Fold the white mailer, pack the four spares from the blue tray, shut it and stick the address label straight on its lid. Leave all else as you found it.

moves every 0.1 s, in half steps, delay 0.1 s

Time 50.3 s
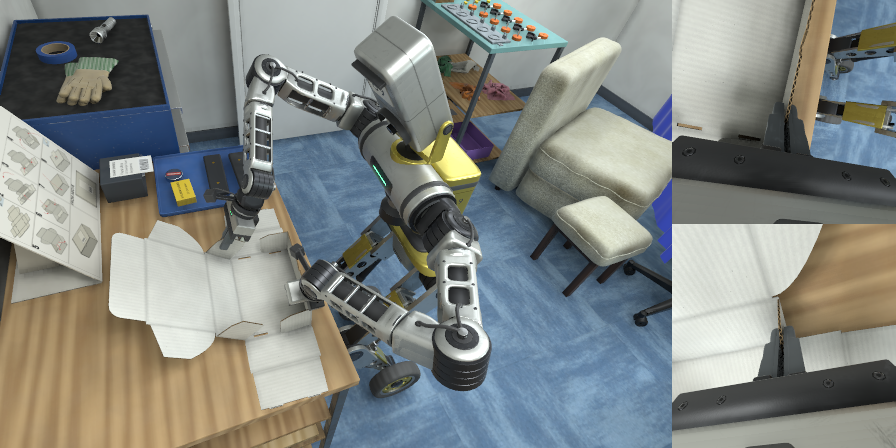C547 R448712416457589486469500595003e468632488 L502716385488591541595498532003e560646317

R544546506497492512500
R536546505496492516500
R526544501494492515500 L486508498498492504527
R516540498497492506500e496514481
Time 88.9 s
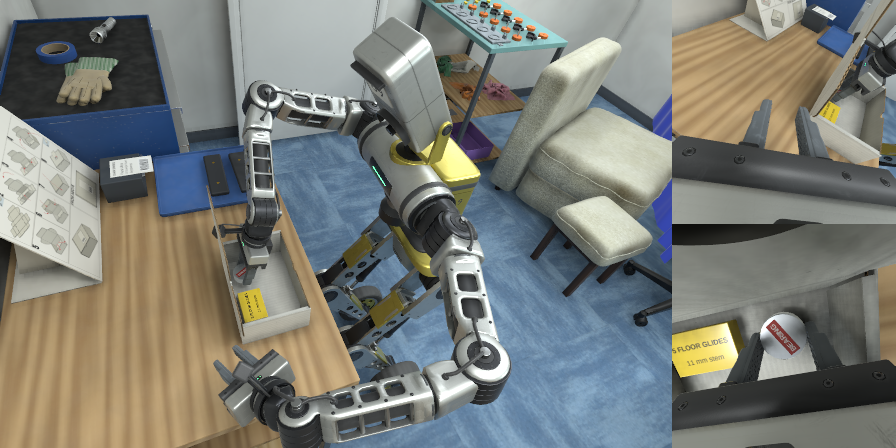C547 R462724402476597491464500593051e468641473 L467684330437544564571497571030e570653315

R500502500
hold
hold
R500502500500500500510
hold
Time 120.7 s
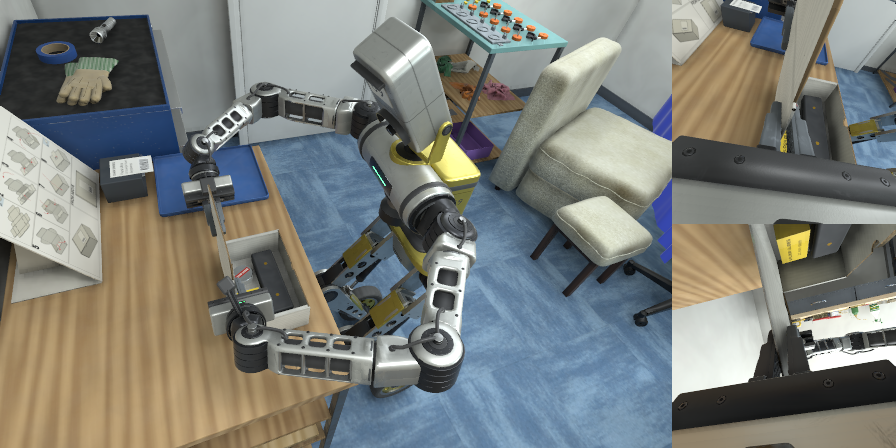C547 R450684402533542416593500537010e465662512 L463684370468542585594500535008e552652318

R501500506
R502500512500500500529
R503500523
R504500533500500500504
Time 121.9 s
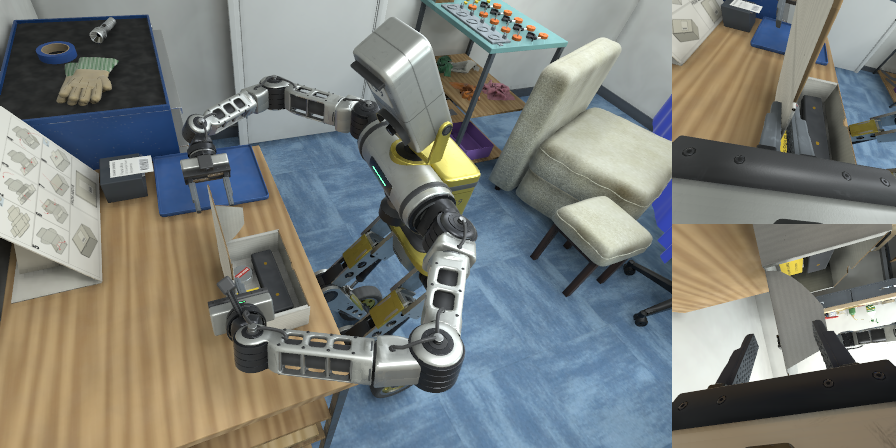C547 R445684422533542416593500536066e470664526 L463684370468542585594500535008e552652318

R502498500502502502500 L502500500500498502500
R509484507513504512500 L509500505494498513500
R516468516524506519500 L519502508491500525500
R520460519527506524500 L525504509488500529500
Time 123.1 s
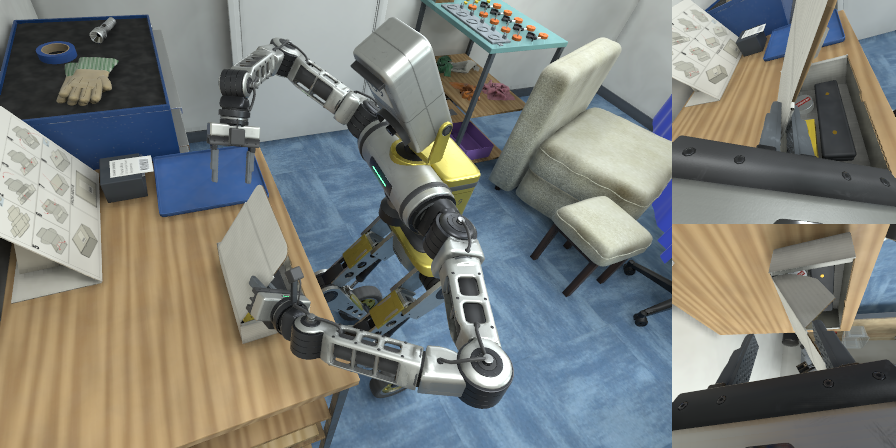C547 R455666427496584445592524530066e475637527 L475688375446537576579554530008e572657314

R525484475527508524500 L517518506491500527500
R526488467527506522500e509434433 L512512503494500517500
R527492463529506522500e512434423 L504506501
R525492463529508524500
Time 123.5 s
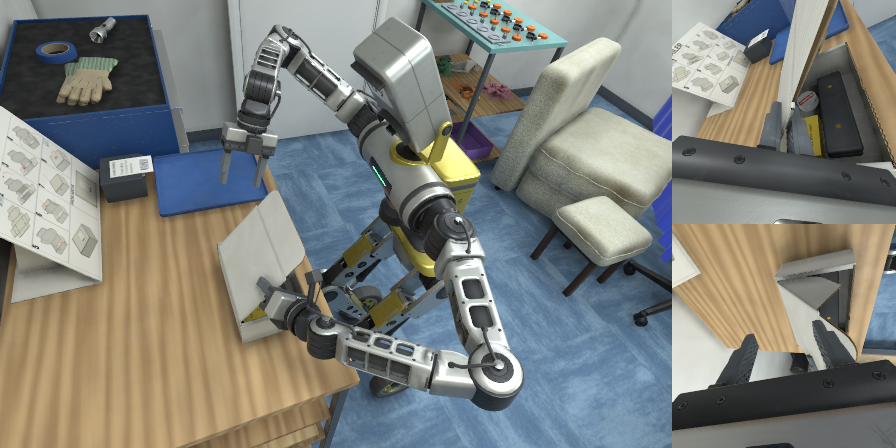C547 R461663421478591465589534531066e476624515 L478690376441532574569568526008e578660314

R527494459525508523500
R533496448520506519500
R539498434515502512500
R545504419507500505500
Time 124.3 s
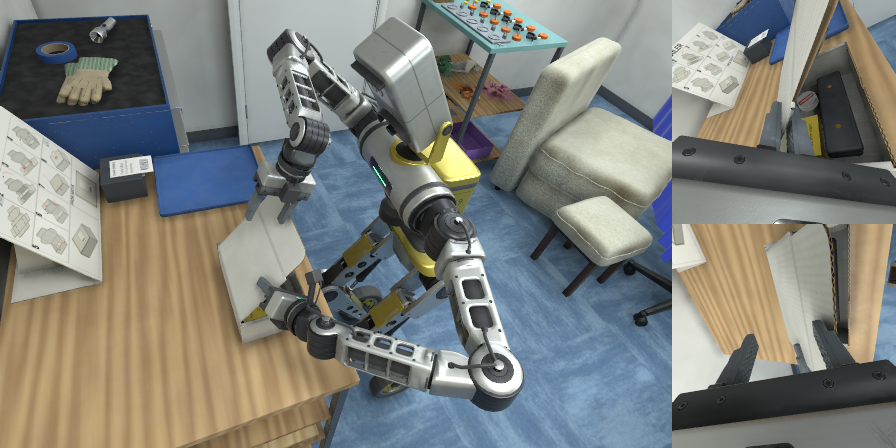C547 R478666398461591485584542534066e484610477 L478690376441532574569568525008e578660314

R519552510500500500500
R509560505
R501564504
R492560499
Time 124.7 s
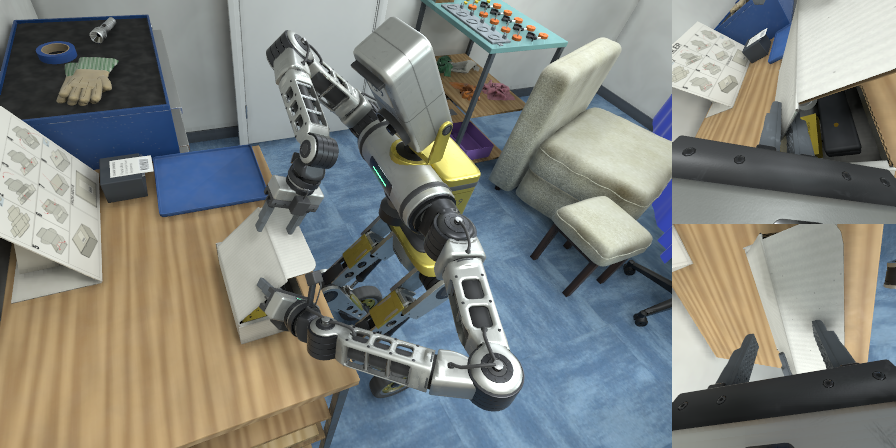C547 R482676399461591484584542534066e484611476 L478691376441533574569568525008e578660314

R488550498
R492532499
hold
R498506502
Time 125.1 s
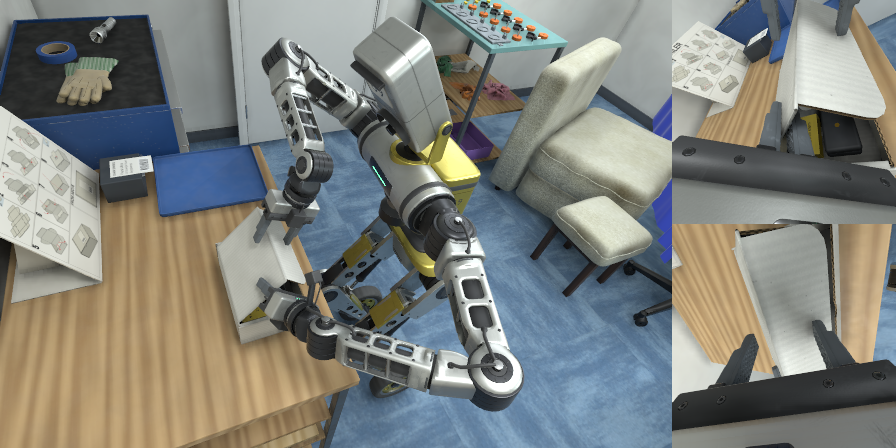C547 R480684399461591484584542534066e481614474 L478691376441533574569568525008e578660314

hold
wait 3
L502496502
hold
hold
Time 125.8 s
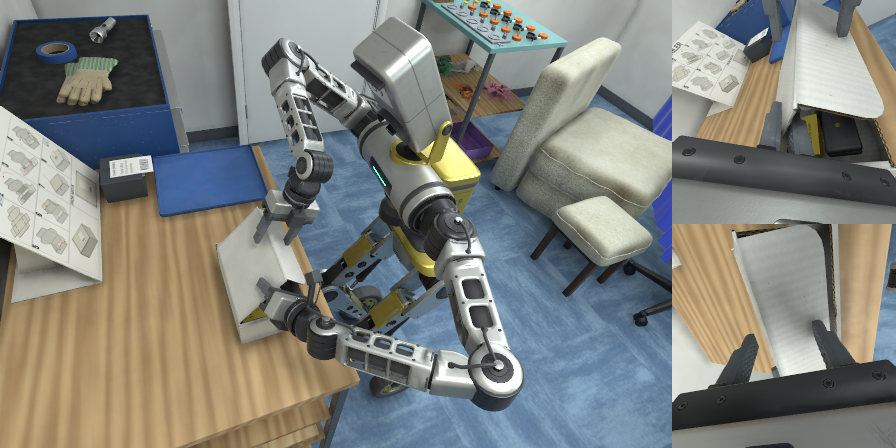C547 R480684399461591484584542534066e481614474 L478691376441533573569568526008e578660314

hold
R492524497 L507506505497500510500
R489544495 L513514506491500521500
R492548497 L515520508489500527500
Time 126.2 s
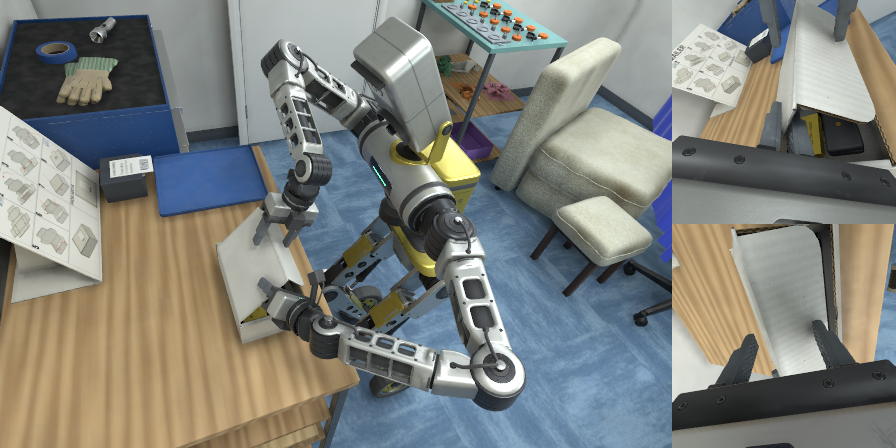C547 R479687399461591485584542534067e481615474 L479692376439531572565572524008e579660314

R498542500500498502500 L515522508488502529500
R500540500 L515524508488502529500
R502536502 L513524508488502529500
R500524502 L511520505491500521500
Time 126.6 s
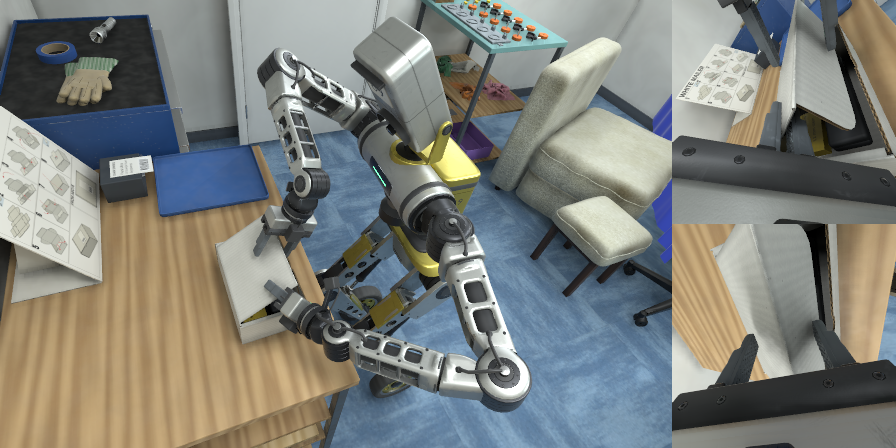C547 R480696399461591484584542535067e479619471 L481696377432524570548586517008e584664315

R500514500 L508514503495500511500
R500510500 L505512505495502509500
R500508500 L505512507497504510500
R498508500 L505512505497502510500
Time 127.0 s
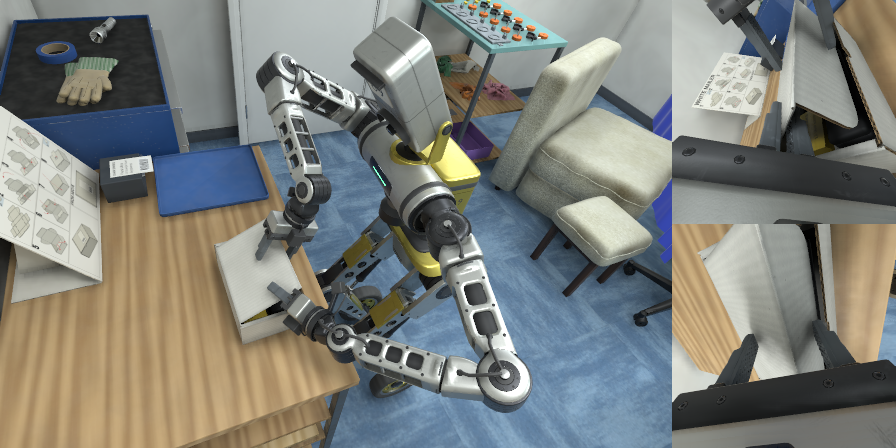C547 R481700399461591485584542535067e479620469 L483698378430519569538592513008e586666315

R498506500 L506510503
hold
hold
R519494512498498500525e507486507
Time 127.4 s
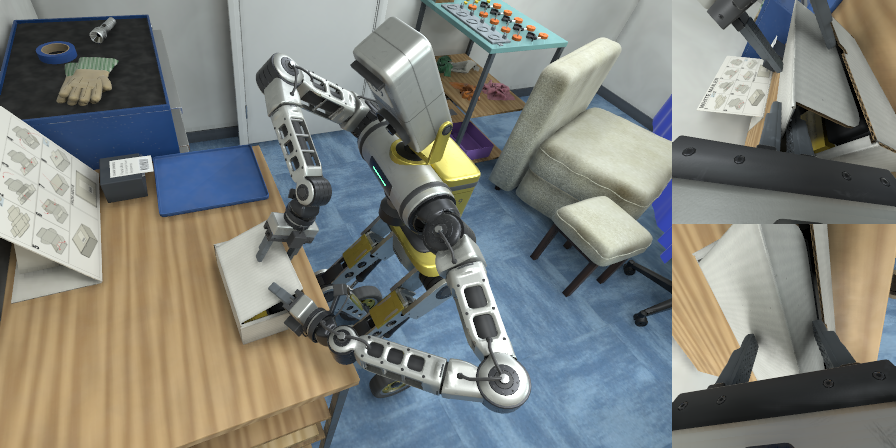C547 R481701399461591484584542535067e478621469 L483699378429518568535593512008e587671316

R535492523498494500500
R528500520 L502504500
R509512507 L502504500500502500524
hold
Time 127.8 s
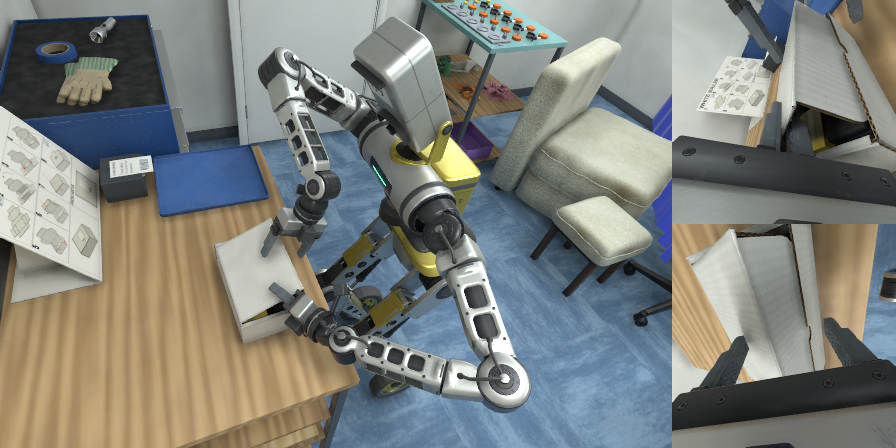C547 R486701403462591482583542537092e479618471 L483699378429518569535593512008e587671316

R500504500
hold
L500500498
L507496489
L517492480
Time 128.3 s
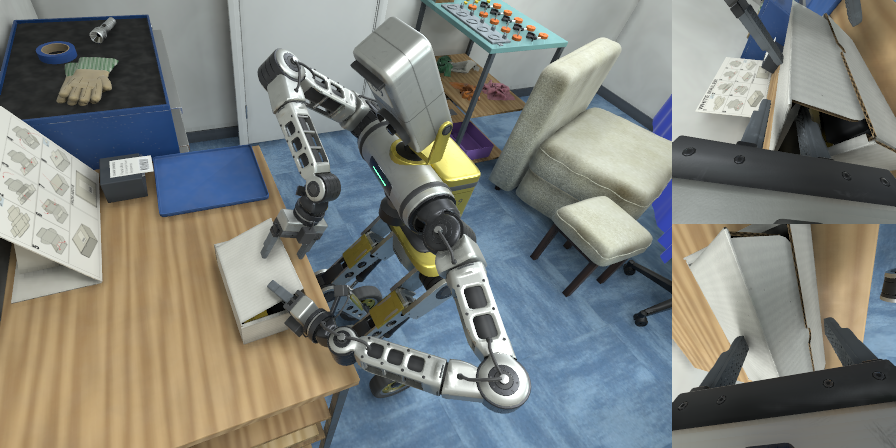C547 R486702403461590482583543537092e479619470 L483700378430518569535593512032e587671316

L521488476
R502502500 L521488476
L519490480
L514494484
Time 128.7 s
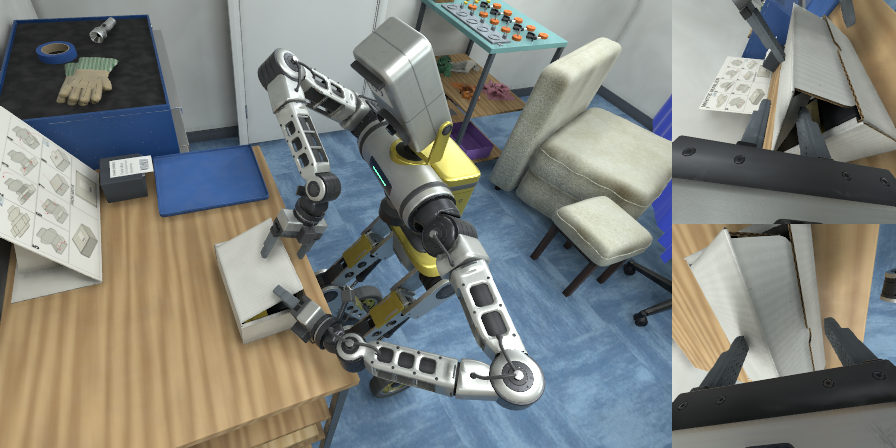C547 R486702403461590482583543537092e479619470 L487698374430518569535593511032e593668317

L512496487
L512496487
L514496488e521506507
L514498488
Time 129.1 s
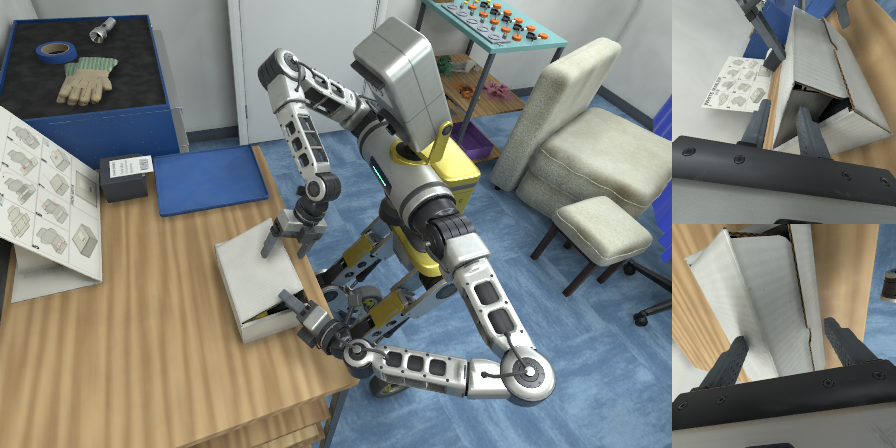C547 R486702403461590482583543537092e479619470 L490697371430518569535593511032e597667318

L514496488
L512494487
L512496487
L512498485
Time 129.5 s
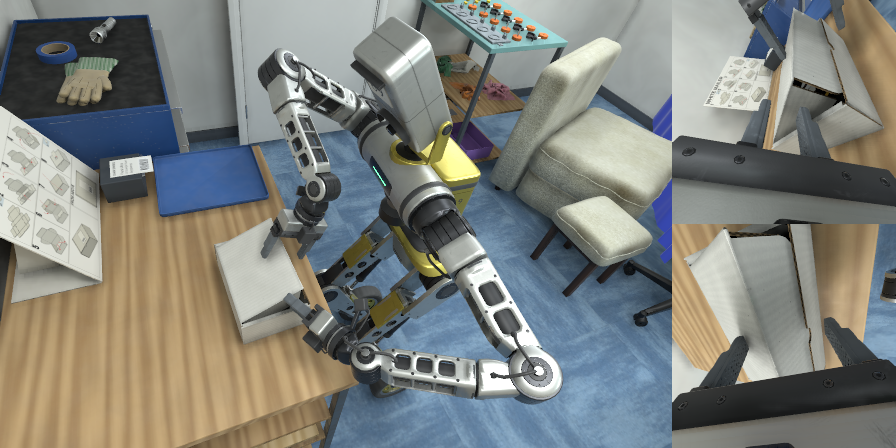C547 R486702403461590483583543537092e479619470 L493696368430518569535593512032e602670320

L514498486
R502506500 L512496487499498496500
R508522503 L500494486496492485500e508496503
R511538505 L490490487493488473500e497482496
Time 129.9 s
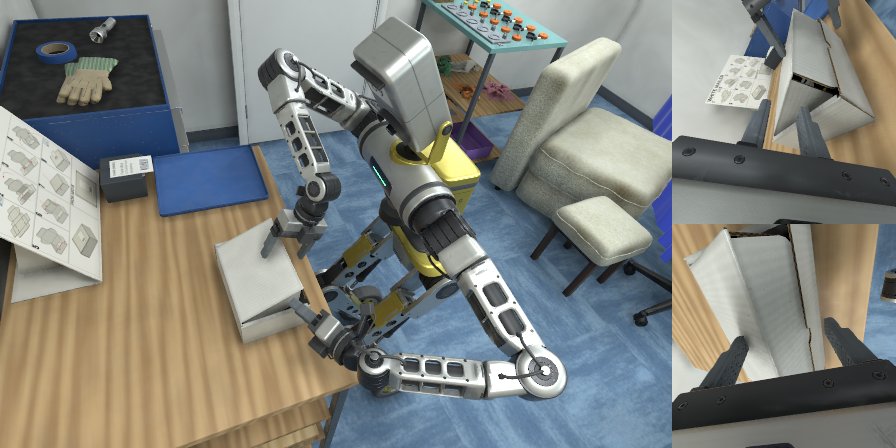C547 R486702403461590482583543537092e479619470 L496695365430519568536593511032e606673322

R510538503 L484488486492486467500e487478490
R506530503 L484490484492484467500e479478489
R504526502 L484490482492482467500e479472487
R502524500 L486488484492484467500e472466486
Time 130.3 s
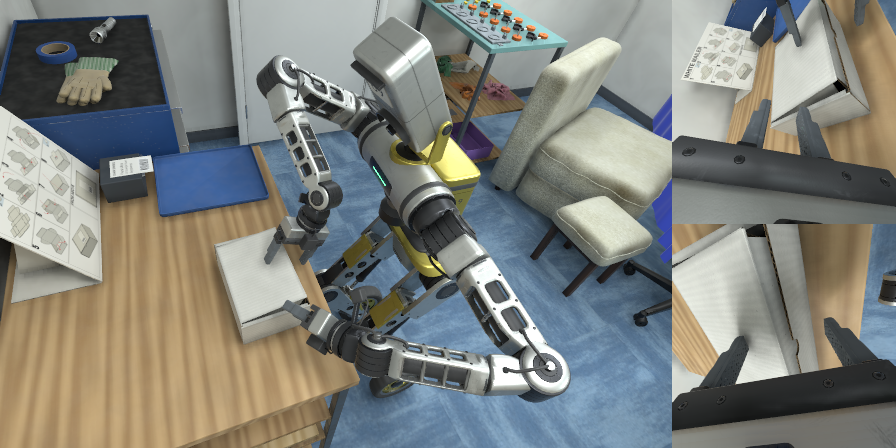C547 R488709404461591483583543537092e479622467 L493693361430538560554583511032e604669321

R500520500 L486490486492484465500
R500514500 L484490484492484467500
R500510500 L485492488492484467500
R500512500 L485494490492484467500
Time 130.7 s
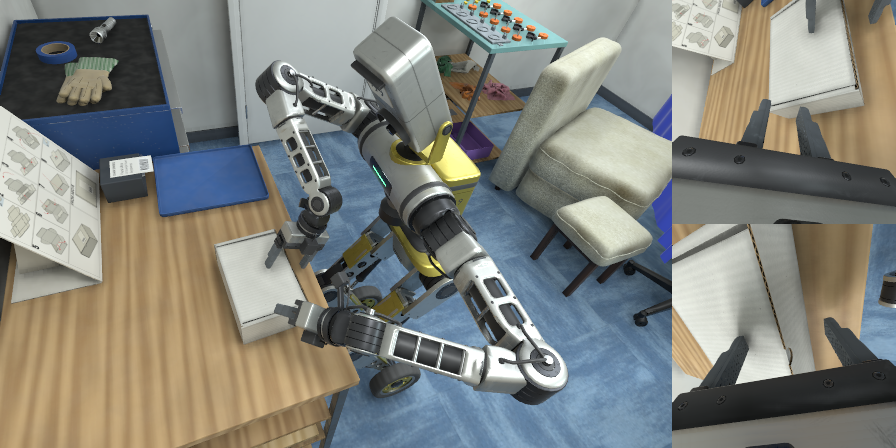C547 R488713404461590482583543537092e478623465 L490691358436559548572568514032e596660317

L487494492492484467500
R500506500 L487494494492484467504
R500490500 L484496500492484467500
R500468500 L483496504492484467500e436440508
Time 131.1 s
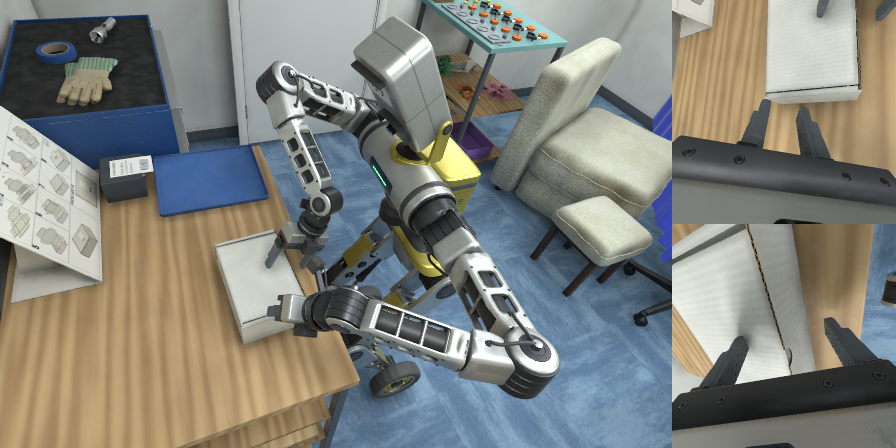C547 R488713404460590482582544536092e479623465 L488689356448577537585549519032e586648316

R500450500 L487498510490484466500
R500448500 L486500514490484466500
R500468500 L486500516492484467500
L488502519492484467500
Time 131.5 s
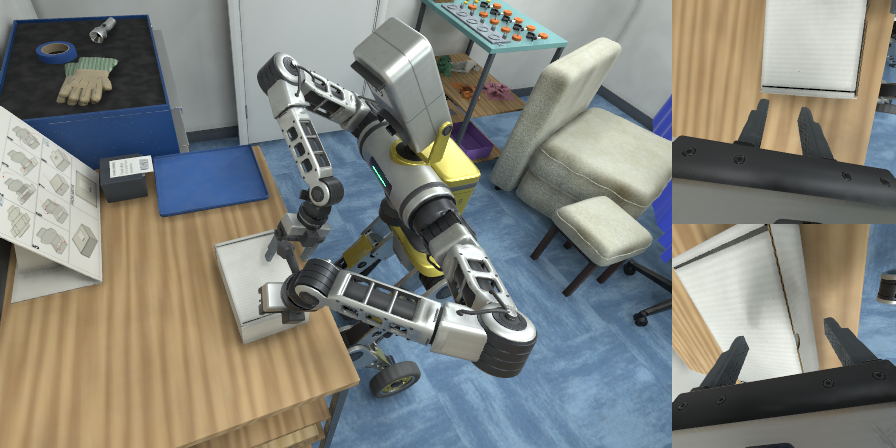C547 R488704404461591483583542537092e479620469 L484689358465590526592527528036e571634319

L488504519492484467500
L488504519492486469500
L490502515495490477500
L495502509496494485500
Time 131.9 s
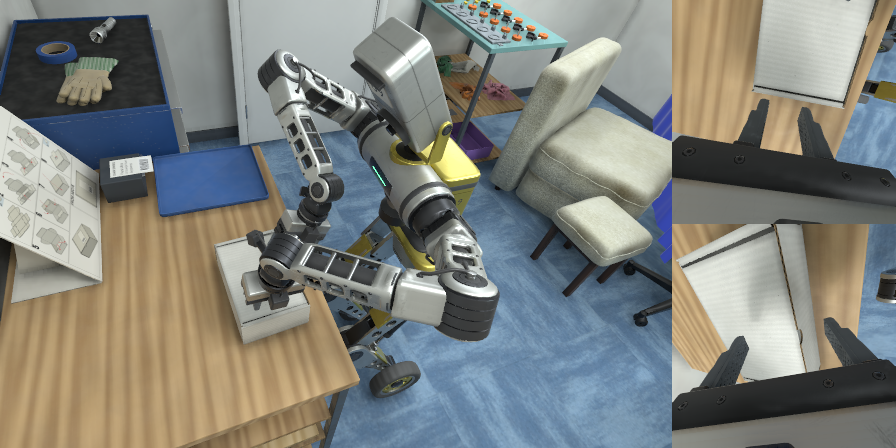C547 R488703404462591483583542537092e479619469 L481689362487598518592506538036e555624327

L498500504
L500500502500498498500
L500500500
hold
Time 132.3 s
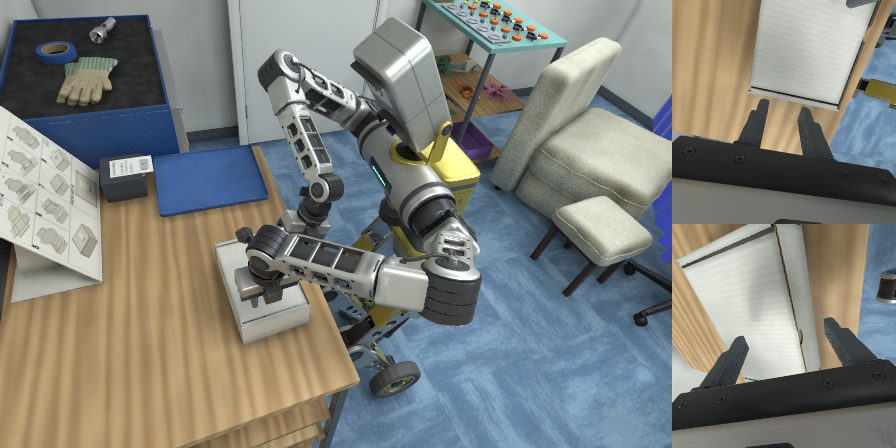C547 R488703404462591483583542537092e479619469 L481689364493599516591500541036e551622329

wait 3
L500502498
hold
hold
R495498505
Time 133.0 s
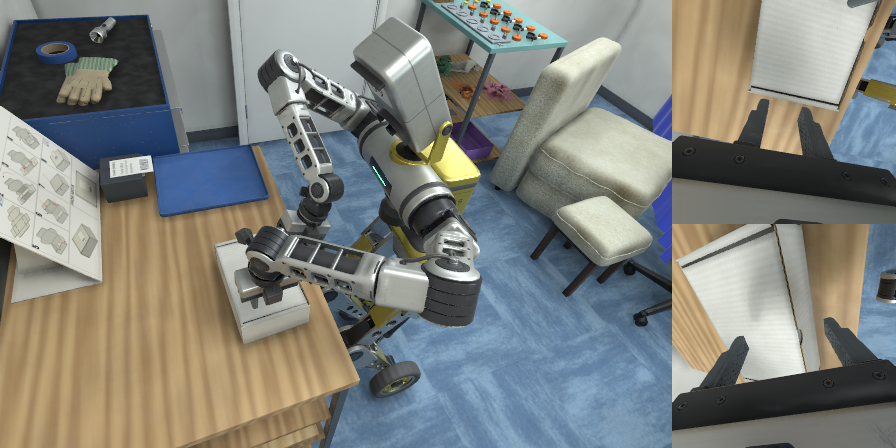C547 R488703404462591483583542537092e479619469 L481690363493598516591500541036e551622329

R470486532500500502500
R442476559499500506460e488482579
R427478569497502510460e488486593
R421488569495502511460e490496593
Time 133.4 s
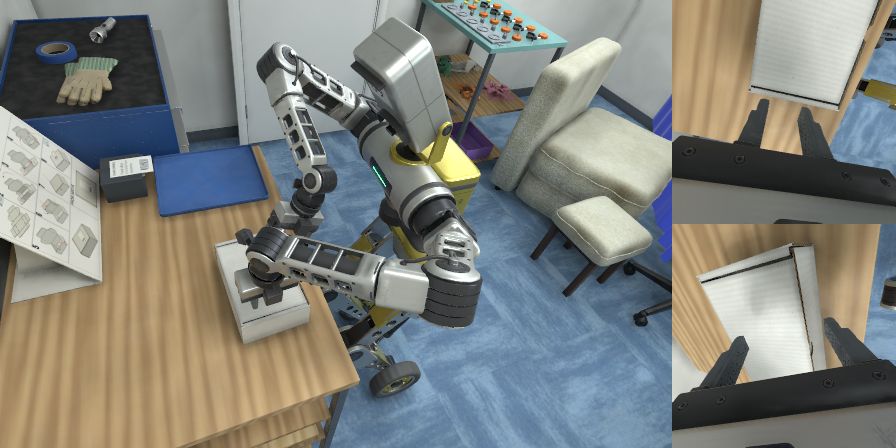C547 R481700410460590482582544537090e478617478 L481690363493598516591500541036e551622329

R417492566494502513467
R415492566494502515500
R415492566494502515500
R417492568496502514500e505516587
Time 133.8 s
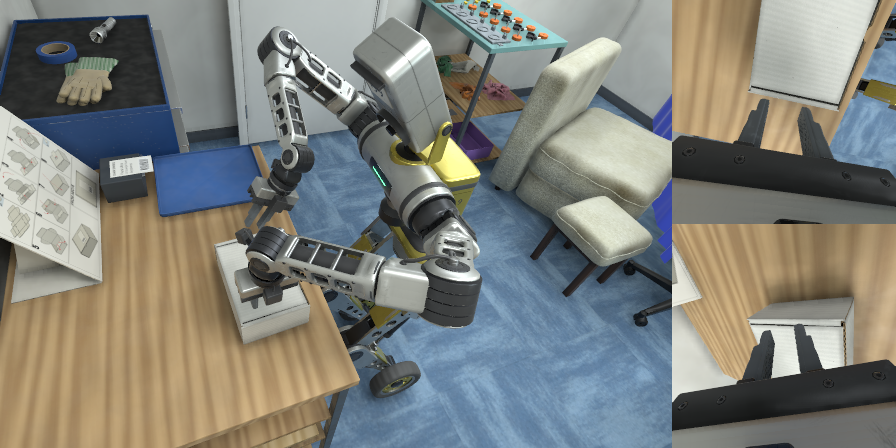C547 R464698425451585479578553533026e476618499 L481690363493598516591500541036e551622329

R417494566496502514500e503532589
R417494564494502513500e498562596
R415494568494502513500e504570593
R415492568494502515500e515564587
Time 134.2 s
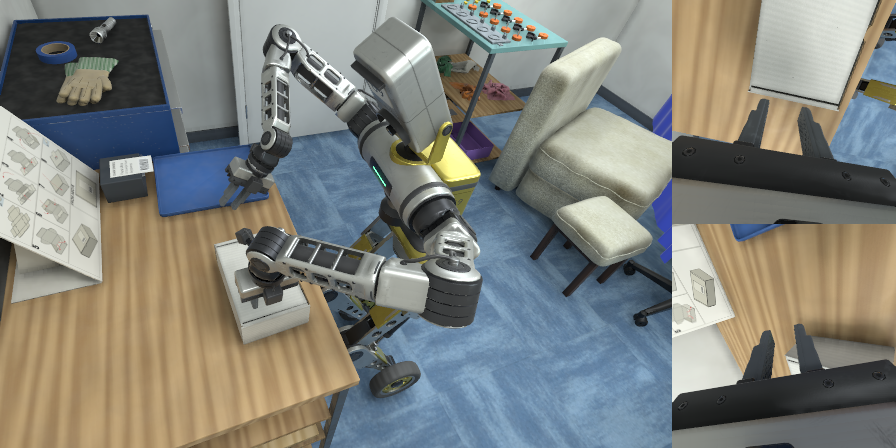C547 R445696439443578476572562530026e476626519 L481690363493598516591500541036e551622329

R417492566494502515500e521558575 L500500500
R415494566494502513500e524548564
R415496568494502513500e525550556
R419498568494502515500
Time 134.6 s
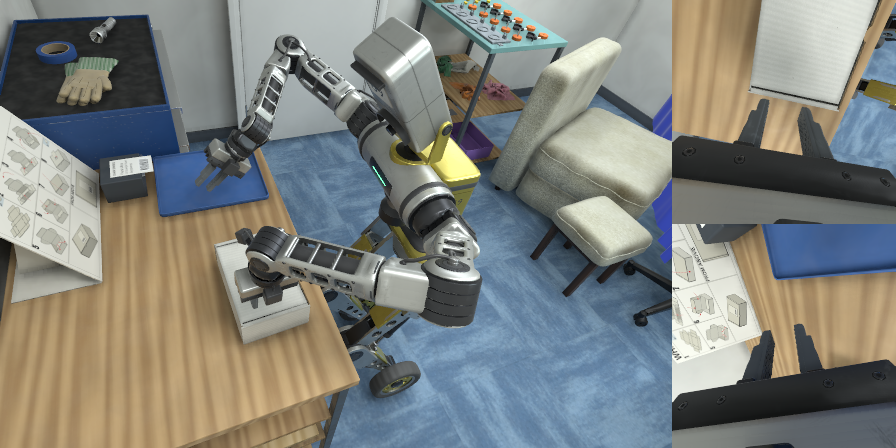C547 R426695454434571473566571526026e480639536 L480689363493598516591500541036e551622329

R422504571494502519500
R426514573493500521500
R430524576491500525500
R432530578489500527500
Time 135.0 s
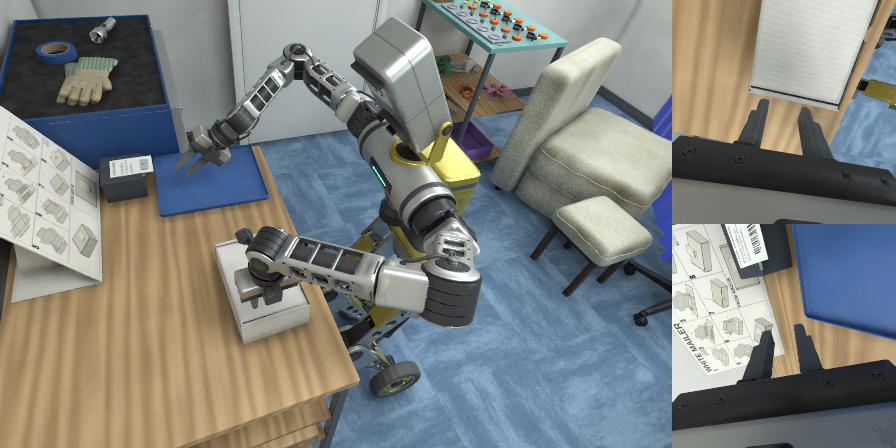C547 R409696469426560471556580522026e486649546 L480690363493598516591500541036e551622329

R436532578489500527500
R441532571491500525500e518550518 Le500500500
R459524549492500517500e513552512 Le500500500
R476514529495500509500e513548508 Le500500500
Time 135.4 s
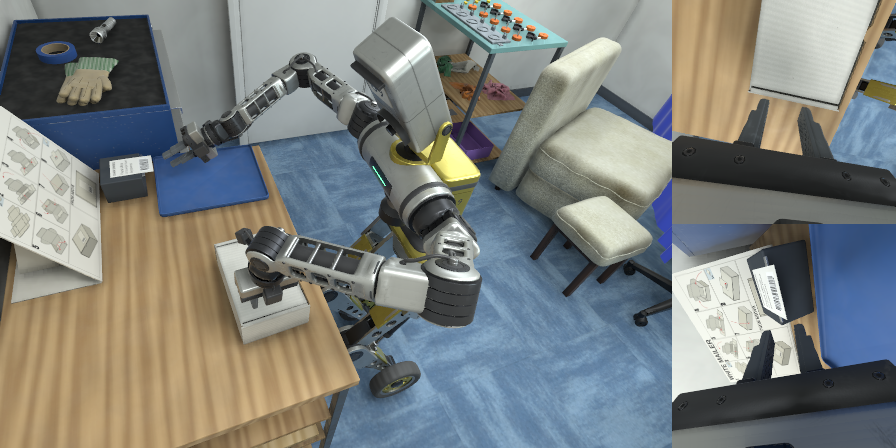C547 R395703486416542466539591516026e491659552 L480690363493598516591500541036e551622329

R484504518497502508500e510544503
R490504515e508528503
R497502508500500502500e504516501
Re502506500
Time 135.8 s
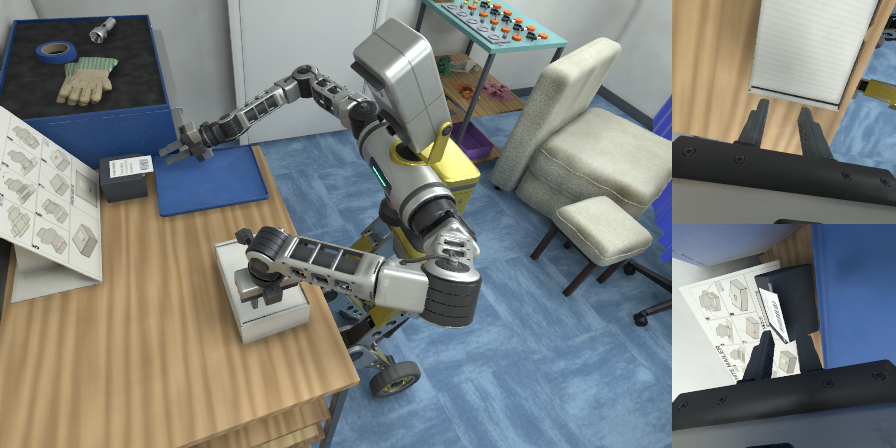C547 R391705491413536466534593513026e493667553 L480690363493598516591500541036e551623329

R500502498
hold
hold
R489502495500500502500
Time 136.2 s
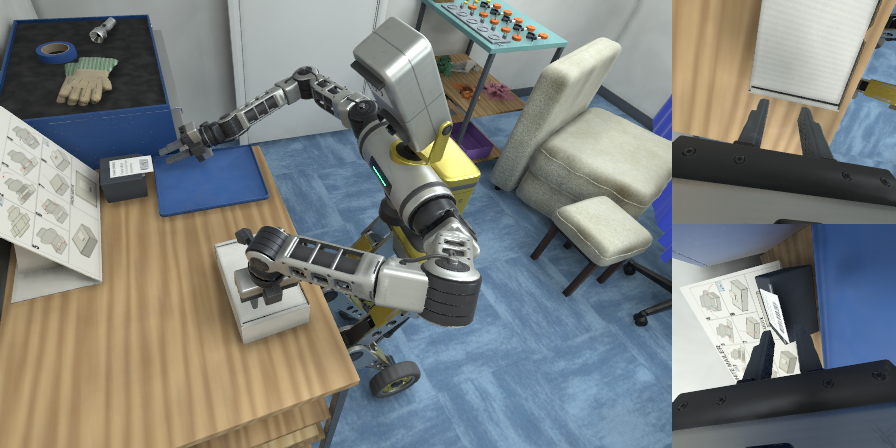C547 R391705491413536466533593513026e494668553 L480690363493598516591500541036e551622329

R473508487497500506500e486542482
R466512484497500508500e491564479
R465516488497500506500e487556474
R463508487e479538471
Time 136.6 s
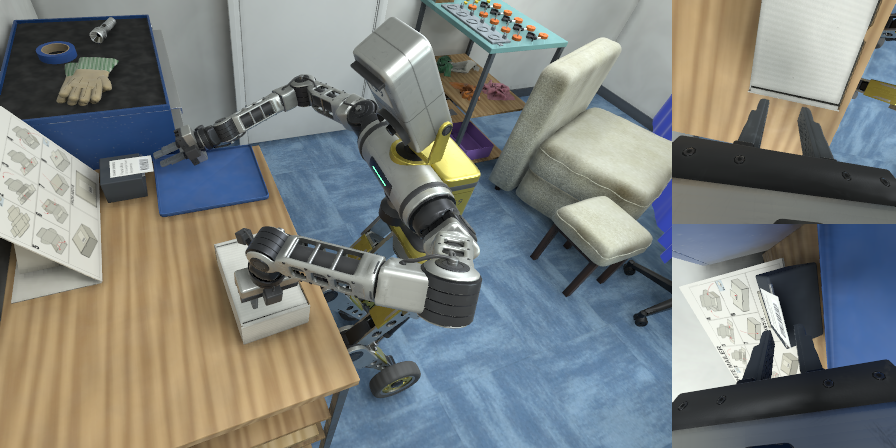C547 R386707489412533465530594512026e491676550 L480690363493598516591500541036e551622329

R468508486 L500500500
R475506489
R487502494
R496496499e499508496
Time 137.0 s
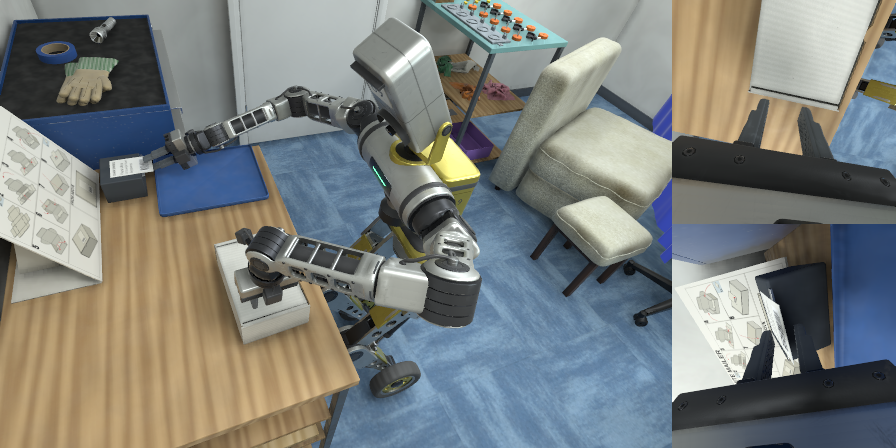C547 R379709486412531465529595512026e487681545 L480690363493598516591500541036e551622329

R500494500
hold
hold
R500500500500502500475
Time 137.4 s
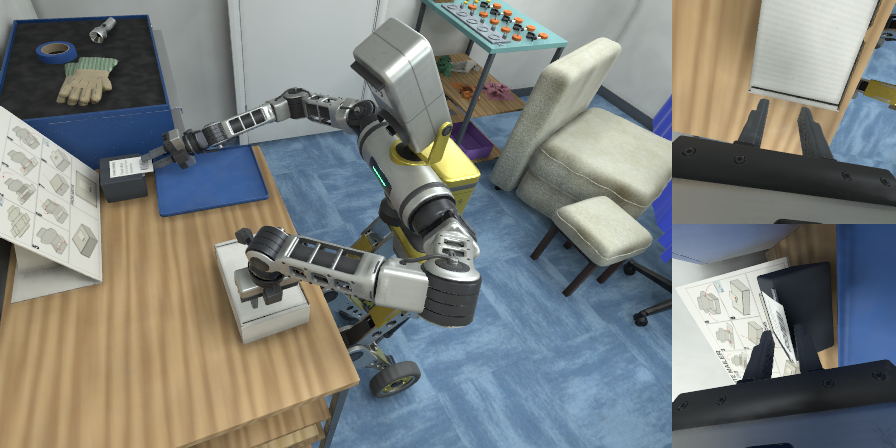C547 R378708486412531465529595512026e487682544 L480690363493598516591500541036e551623329

hold
R500500500500500500500
hold
hold
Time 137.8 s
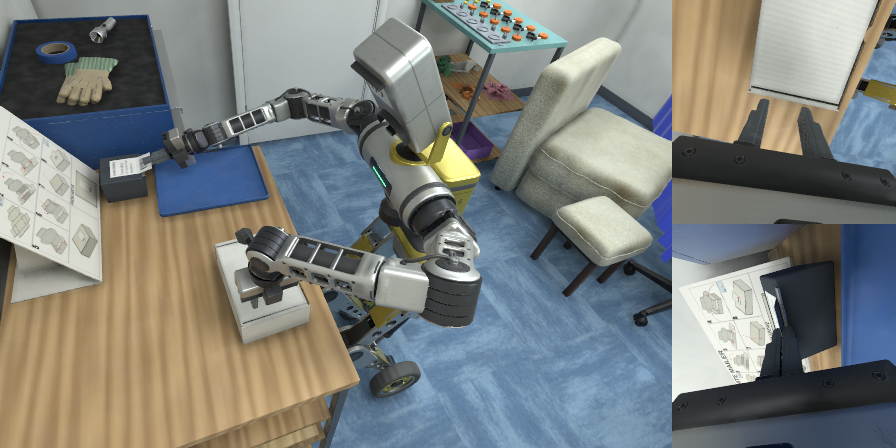C547 R378707486411530465528595511000e487682544 L481689363493598516591500541036e551622329

R504502502
R506496503
R511484505501500496500
R519468508501500496500
R525452509503500494500
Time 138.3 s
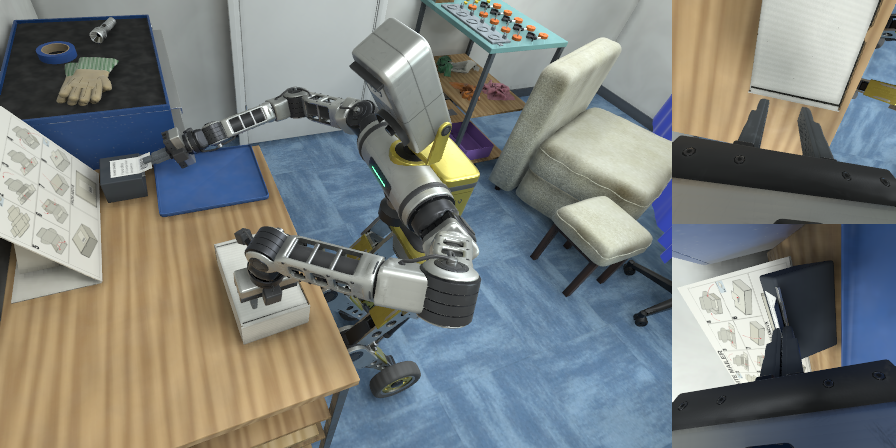C547 R378707486411531465529595511000e488681545 L480690363493598516591500541036e551623329

R527446509503500490500
R533436512503500488500
R534438514505500489500
R523462509
